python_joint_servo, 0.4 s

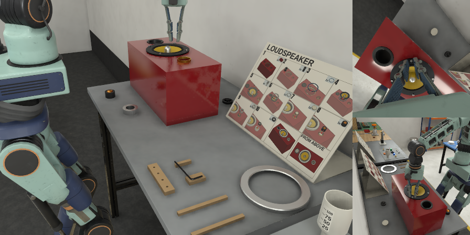R joints -41 43 -33 83 25 62 127, 566 191 238, 0 0 -100, 83 -55 0, 17. Torso joints 396. Base. Camera 16 -979 549, 38 80 -47, 90 -43 0
arm.servo_j([-0.711, 0.748, -0.574, 1.441, 0.430, 1.080, 2.211])
arm.gripper.move(0.017)
torso.move(0.396)
base.move(0.000, 0.000, 0.000)

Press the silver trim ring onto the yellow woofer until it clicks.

arm.servo_j([-0.708, 0.756, -0.569, 1.449, 0.436, 1.063, 2.207])
arm.gripper.move(0.018)
